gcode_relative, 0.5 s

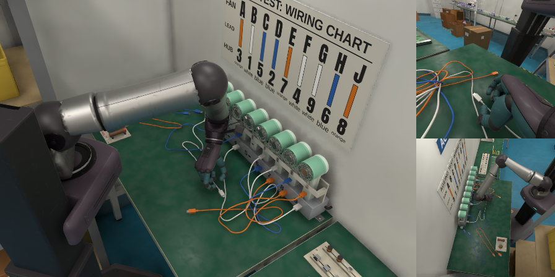R 308 -330 20, -18 -37 -91, -90 44 0, 14, tips 17 27 106, 17 67 107, 7 43 74, -10 40 66, -22 39 59. Base. Camera -459 -472 901, 73 17 -66, 24 -97 1

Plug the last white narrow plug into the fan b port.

G91 G1 X-5.1 Y-2.1 Z-16.9 A-0.2 B-0.3 C-1.0 S13.7
